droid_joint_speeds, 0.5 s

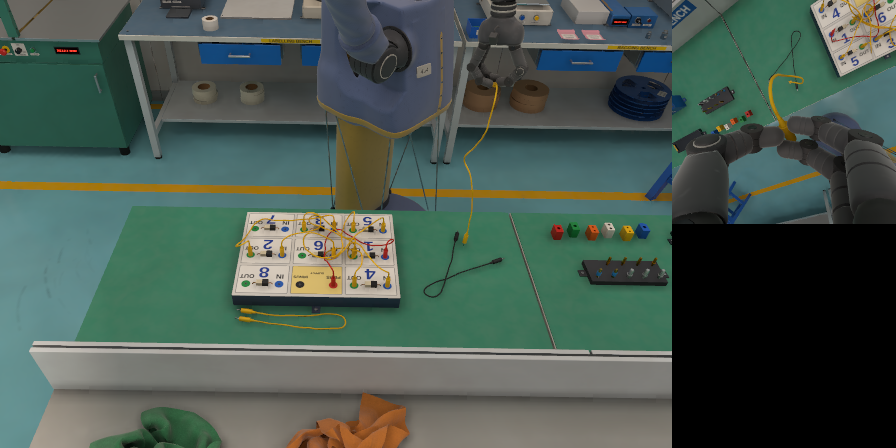R joints -4 144 34 116 -74 48 -47, 576 -340 498, 17 -5 -98, -96 -23 -15, 0, tips 0 -11 158, 15 13 160, -15 3 156. Torso joints 554. Base. Camera 1166 -1551 1194, -50 53 -68, 71 70 2

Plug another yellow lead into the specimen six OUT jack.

[0.05, -0.18, -0.14, 0.00, -0.04, -0.11, 0.28, 1.00, 0.000, 0.000, 0.000, 0.000, 0.000, 0.000, 0.000, 0.000, 0.000, 0.000, 0.000, 0.000, 0.000]
